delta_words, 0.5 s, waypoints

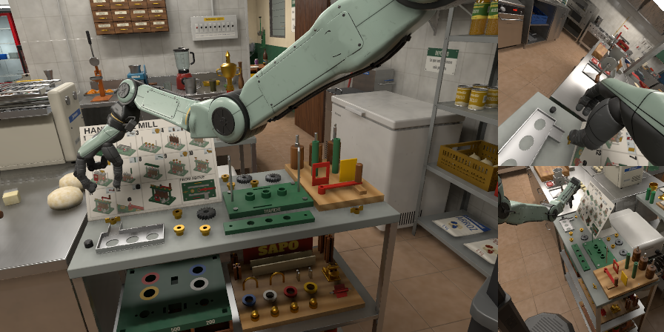R -419 383 829, 1 100 0, -98 1 -21, 44, tips 20 25 149, 31 87 150, 8 88 150, -13 49 80. Camera 515, -2 39 92, 100 5 0

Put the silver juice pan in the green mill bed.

R left 1 down 98 tipleft 1 open 1t500500500i500501500m500500500r500499500
